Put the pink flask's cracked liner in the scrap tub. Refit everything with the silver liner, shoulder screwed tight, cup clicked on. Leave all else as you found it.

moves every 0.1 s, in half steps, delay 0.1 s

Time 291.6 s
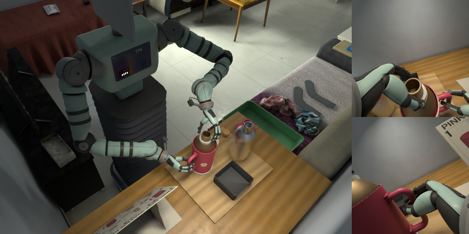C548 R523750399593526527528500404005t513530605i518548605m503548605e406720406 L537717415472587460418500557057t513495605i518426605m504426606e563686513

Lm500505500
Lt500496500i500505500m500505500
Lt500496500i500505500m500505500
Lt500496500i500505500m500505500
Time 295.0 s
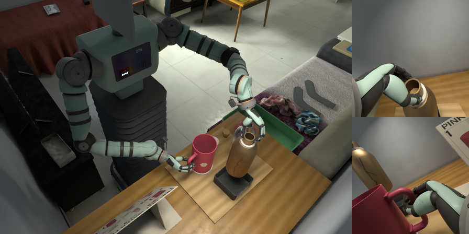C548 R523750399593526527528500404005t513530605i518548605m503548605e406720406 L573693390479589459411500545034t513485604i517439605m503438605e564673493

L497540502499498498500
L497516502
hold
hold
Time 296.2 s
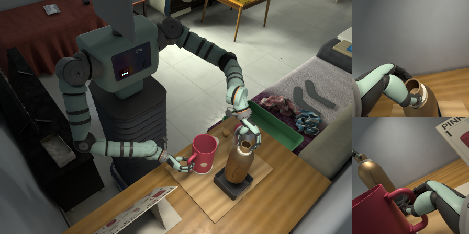C548 R523750399593526527528500404005t513530605i518548605m503548605e406720406 L573701390480589458410501544034t513485604i517439605m503438605e563676493

L501542497
L498556501
L497556502
L497544502
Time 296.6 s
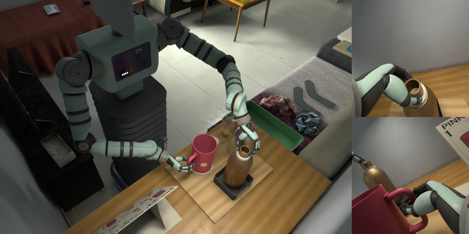C548 R523750399593526527528500404005t513530605i518548605m503548605e406720406 L573713390480589460410500544034t513485604i517439605m503438605e561682493

L498526504
L497512502
hold
L498498501
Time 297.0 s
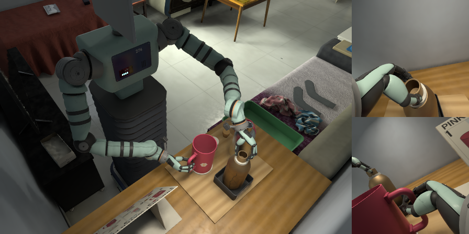C548 R523750399593526527528500404005t513530605i518548605m503548605e406720406 L573719390480589459410500544034t513485604i517439605m503438605e560684493

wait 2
Lt501480495i500513497m501509498
Lt500493499i500505499m500503499
Lt500501500i500499500m500499500
Lt500501500
Lt500501500i500498500m500498500
Lt500501500i500498500m500497500
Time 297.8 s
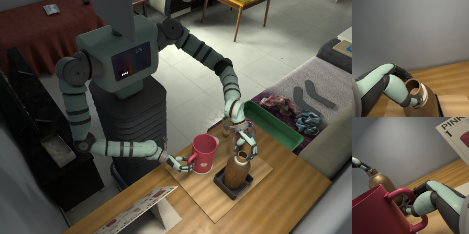C548 R523750399593526527528500404005t513530605i518548605m503548605e406720406 L573719390480589459410500544039t513488604i518437605m503436605e560684493

Lt500505500i500494500m500494500
Lt500510500i500489500m500490500
Lt500508500
hold
Lt500501500
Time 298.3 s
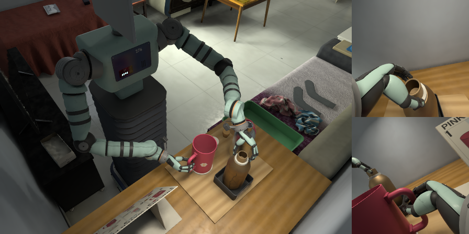C548 R523750399593526527528500404005t513530605i518548605m503548605e406720406 L573719390480589459410500544057t513496604i518426605m503426605e560684493

hold
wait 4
L497494502
L497480502498498501500
L498464501498496501500
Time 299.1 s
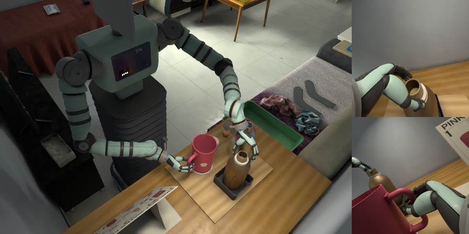C548 R523750399593526527528500404005t513530605i518548605m503548605e406720406 L573717390480589459410500543058t513496604i518425605m503425605e560684493

L499442506497492499500
L501428516497488499500e516470506
L511444544498484501500
L521470573497484502500
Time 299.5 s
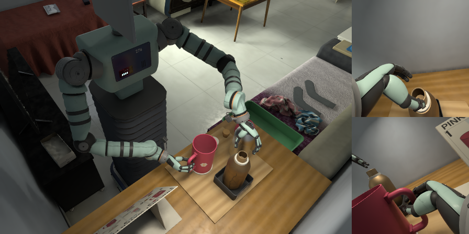C548 R523750399593526527528500404005t513530605i518548605m503548605e406720406 L575705394484588456406500535058t513496604i518425605m503425605e563679497

L527492588497484502500
L530512593498486501500
L530518593498486501500
L527518591498486501500
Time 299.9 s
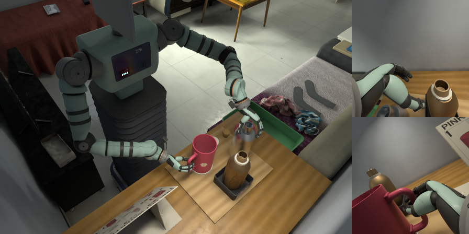C548 R523750399593526527528500404005t513530605i518548605m503548605e406720406 L582706414488587452403500524058t513496604i518425605m503425605e566679515

L525518585498488501500
L521516576498490501500
L516510555498492501500
L509506535
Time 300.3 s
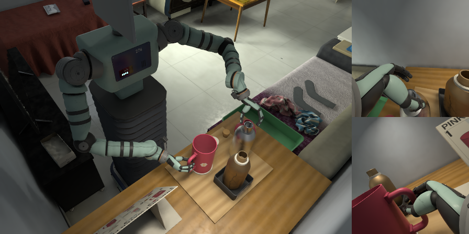C548 R523750399593526527528500404005t513530605i518548605m503548605e406720406 L587710430492586449401500516058t513496604i518425605m503425605e565678531

L504502517
hold
L496498501500498500500
L496496501
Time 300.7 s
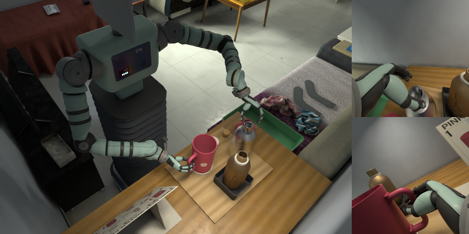C548 R523750399593526527528500404005t513530605i518548605m503548605e406720406 L588711432492586449401500515058t513496604i518425605m503425605e565678533

hold
L498500501
L497516499e501502497
L497530499e496512498
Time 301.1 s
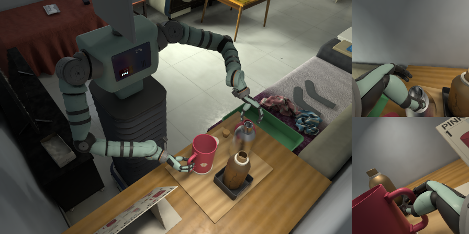C548 R523750399593526527528500404005t513530605i518548605m503548605e406720406 L587713432492586449401500515058t513496604i518425605m503425605e565678533

L497534499502500499500
L497532499
L497518502
hold
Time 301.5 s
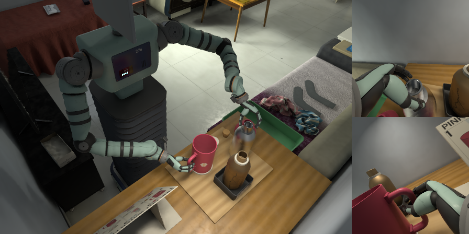C548 R523750399593526527528500404005t513530605i518548605m503548605e406720406 L588720432492586450401500515058t513496604i518425605m503425605e563681533

L497496499
hold
Lt500497500i500504500m500503500
Lt500495500i500506500m500505500
Lt500495500i500506500
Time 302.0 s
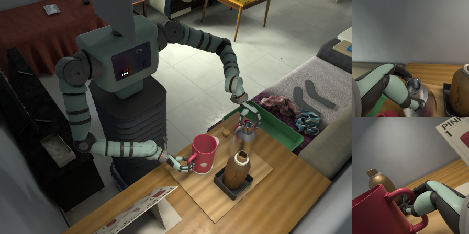C548 R523750399593526527528500404005t513530605i518548605m503548605e406720406 L588720432492586450401500515053t513494604i518429605m503428605e563682533

Lt500495500i500506500m500505500
Lt500496500i500505500m500505500
Lt500496500i500505500m500505500
Lt500496500i500505500m500505500
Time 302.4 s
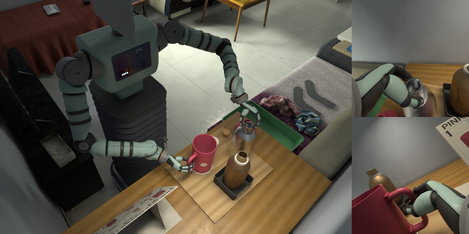C548 R523750399593526527528500404005t513530605i518548605m503548605e406720406 L588720432492586450401500515042t513489604i518435605m503434605e563682533

Lt500496500i500499500m500505500
Lt500496500i500498500m500505500
Lt500499500i500501500m500501500
Lt500490498i500508499m501504498
Lt501479495i500515497m501507497
L496494501t502473493i499518496m500510497
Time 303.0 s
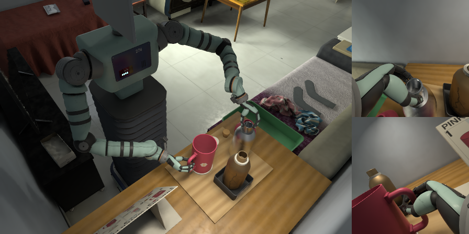C548 R523750399593526527528500404005t513530605i518548605m503548605e406720406 L588720432492586450401500515036t513486604i518437605m503437605e563682533

L496480501500502500500i499517496
L498460501499504498500t503473492i499518495m500511497
L498432501499506498500
L497408502500510500500
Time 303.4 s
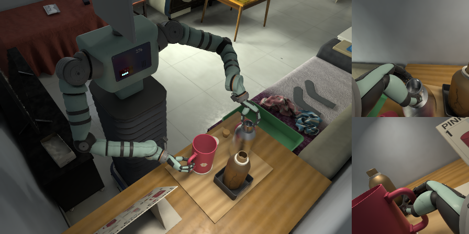C548 R523750399593526527528500404005t513530605i518548605m503548605e406720406 L588714432491586449401500517034t512485604i517438605m503438605e565677533

L496396501502512499500
L493392500502512499500
L488390496500512500500
L478394493503514501500
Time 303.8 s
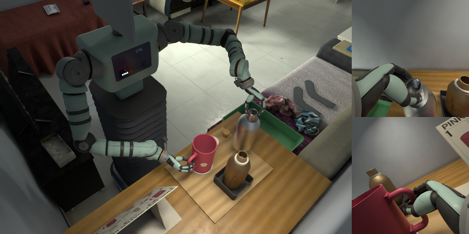C548 R523750399593526527528500404005t513530605i518548605m503548605e406720406 L587692432488586451403501525034t513485604i517438605m503438605e568665534

L463400489503514501500
L447408483500516500500
L431422477500516500500
L417440475502514499500
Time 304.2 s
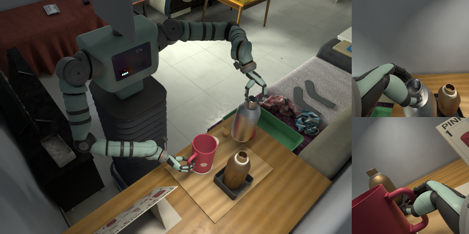C548 R523750399593526527528500404005t513530605i518548605m503548605e406720406 L578672429482587453407500536034t513485604i517438605m503438605e570655528

L407460472502514499500
L402476468500514500500
L400484467500512500500
L400486467500512500500
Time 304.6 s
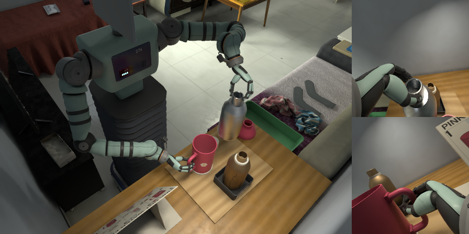C548 R523750399593526527528500404005t513530605i518548605m503548605e406720406 L558665422478587456411501546034t513485604i517438605m503438605e571652516

L406492470501512502500
L419498474501510502500
L448510485500508500500
L478520496500506500500
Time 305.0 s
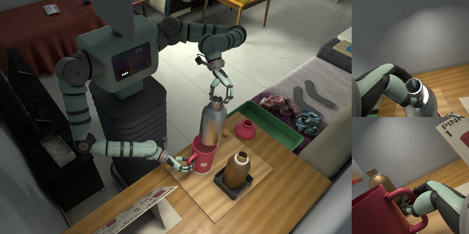C548 R523750399593526527528500404005t513530605i518548605m503548605e406720406 L539665416475588459415500552034t513485604i517438605m503438605e570650504

L494514502
hold
hold
hold
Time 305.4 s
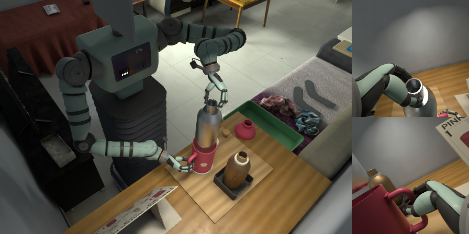C548 R523750399593526527528500404005t513530605i518548605m503548605e406720406 L538668415474587459416500554034t513485604i517438605m503438605e570652504

L497508499497500502500
L497522499495500503500
L498528501
L499530503497500499500
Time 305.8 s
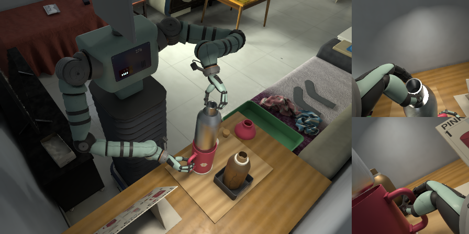C548 R523750399593526527528500404005t513530605i518548605m503548605e406720406 L538672415472586457416500554034t513485604i517438605m503438605e570656506

L498534504e497538507
L497542502
L496556501
L497570502
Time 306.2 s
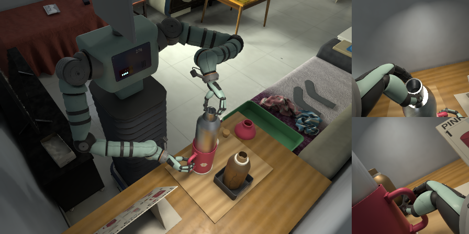C548 R523750399593526527528500404005t513530605i518548605m503548605e406720406 L538682415473586457416500554034t513485604i517438605m503438605e569665507

L497578502
L498578501
L498578501
L497578502
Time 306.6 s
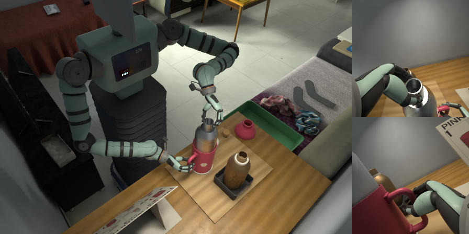C548 R523750399593526527528500404005t513530605i518548605m503548605e406720406 L538700415472586457416500554034t513485604i517438605m503438605e566678511

L497570502
L497556502500500500500
L497536502
L498518501
